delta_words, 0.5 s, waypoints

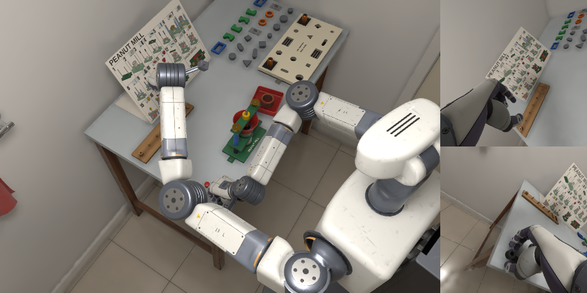R -26 1251 553, 0 100 0, -78 0 63, 32, tips 15 23 124, 24 71 125, 6 70 125, -10 40 66, -22 39 59. L -179 967 795, -1 100 0, 44 0 -90, 15, tips 15 -25 125, 15 -68 125, 6 -43 74, -10 -40 66, -21 -40 59. Base. Camera 1268, -2 85 53, 100 2 0

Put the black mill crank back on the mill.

R right 0 close 32t500511500i500490500m500490500l500500499 L right 0 open 1t500500500i499500500m500500500r500500500l500500500 B500500500
